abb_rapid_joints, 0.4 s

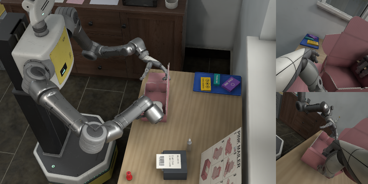R joints 67 50 -80 100 110 -40 -48, 591 -72 782, -1 12 -99, -7 99 12, 6, tips 16 37 133, 25 58 135, 7 59 133, -11 47 60. L joints 2 21 -10 125 37 -63 57, 558 168 805, 11 -80 -59, -97 -21 9, 104, tips 6 30 123, 21 -132 124, 5 -101 121, -13 -114 120. Torso joints 666. Base. Camera 806 -1146 2259, -17 63 -76, 98 19 -6
T_ROB_R: MoveAbsJ [67.0,49.6,-79.8,99.9,109.8,-40.1,-47.6], vmax, fine, tool0;
T_ROB_R: g_MoveTo 5.5;
T_ROB_R: Set_thumb [16.3,36.5,133.0];
T_ROB_R: Set_index [25.4,57.8,134.7];
T_ROB_R: Set_middle [7.0,58.7,133.1];
T_ROB_R: Set_ring [-11.3,47.3,60.3];
T_ROB_L: MoveAbsJ [1.5,21.1,-10.3,124.8,37.2,-63.0,57.3], vmax, fine, tool0;
T_ROB_L: g_MoveTo 103.7;
T_ROB_L: Set_thumb [6.5,29.5,123.3];
T_ROB_L: Set_index [20.5,-132.3,124.0];
T_ROB_L: Set_middle [5.0,-100.6,121.2];
T_ROB_L: Set_ring [-13.0,-114.1,120.0];
Set_torso [666.1];
Set_base [0.0,0.0,0.0];

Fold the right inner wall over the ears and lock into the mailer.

T_ROB_R: MoveAbsJ [66.6,49.4,-79.6,99.5,110.1,-40.1,-48.0], vmax, fine, tool0;
T_ROB_R: g_MoveTo 0.3;
T_ROB_R: Set_thumb [16.3,46.5,130.0];
T_ROB_R: Set_index [24.0,53.2,132.4];
T_ROB_R: Set_middle [6.8,56.0,132.1];
T_ROB_R: Set_ring [-11.0,46.4,60.9];
T_ROB_L: MoveAbsJ [1.6,21.1,-10.3,124.7,37.2,-63.0,57.3], vmax, fine, tool0;
T_ROB_L: g_MoveTo 74.5;
T_ROB_L: Set_thumb [7.9,11.1,132.8];
T_ROB_L: Set_index [16.5,-112.4,134.0];
T_ROB_L: Set_middle [6.6,-48.3,83.2];
T_ROB_L: Set_ring [-10.9,-44.0,73.1];
